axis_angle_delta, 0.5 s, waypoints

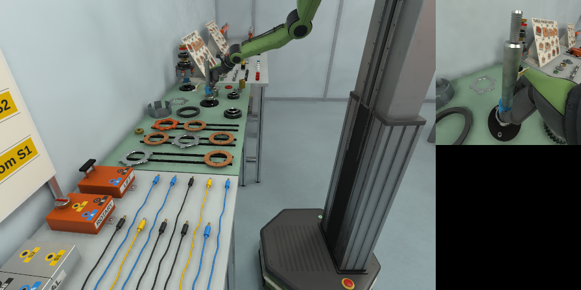R 494 -453 892, 43 19 -88, 41 -91 0, 19, tips 15 24 124, 14 70 126, 6 45 63, -10 43 56. Base. Camera 392 818 1303, 5 -86 -51, -100 -3 -4

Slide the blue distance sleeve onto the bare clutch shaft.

position: 0.0 0.0 -1.6; rotation: 0.18 -0.24 0.95 0.3; gripper: 2.1; thumb: 0.0 -0.2 0.0; index: 0.0 0.2 0.0; middle: 0.0 0.0 0.0; ring: 0.0 -0.1 0.0
base: 0.0 0.0 0.0
